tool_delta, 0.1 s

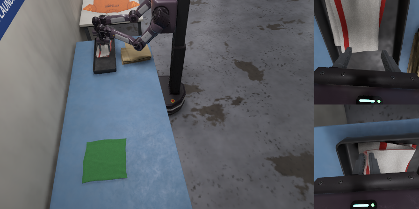R -588 1076 1645, -4 100 -1, 98 5 19, 12. L -492 1029 1428, -7 100 -1, 100 7 1, 70. Base. Camera 1105, 0 80 60, 100 0 0

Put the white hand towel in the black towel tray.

R500501499500500500497 L500500500 B500500500
